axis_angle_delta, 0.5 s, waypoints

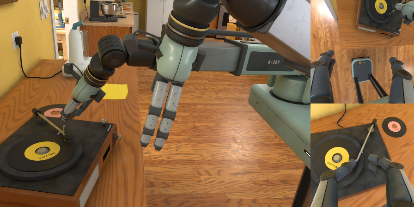R 781 -35 171, 50 -31 -81, -42 -90 8, 30, tips 0 -24 146, 12 23 147, -12 23 147. L 573 235 315, 22 -26 -94, -10 -97 24, 126, tips 0 75 145, 12 -74 147, -12 -74 147. Camera 619 679 532, -9 -90 -42, -100 8 5

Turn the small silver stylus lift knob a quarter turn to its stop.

right position: -5.2 -5.5 -0.7; rotation: 0.04 0.58 0.81 39.1; gripper: 2.9; thumb: 0.0 0.0 0.0; index: 0.0 0.0 0.0; middle: 0.0 0.0 0.0
